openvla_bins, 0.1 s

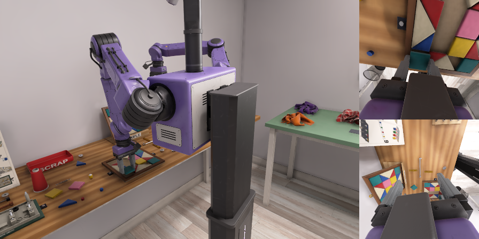R -121 -198 1327, 5 94 33, 80 16 -58, 94. L -243 226 1016, 5 94 33, 72 -27 64, 48. Base. Camera 577, -5 -94 -33

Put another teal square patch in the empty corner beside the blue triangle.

128 128 128 128 128 128 254 128 130 128 127 127 128 110 128 128 128
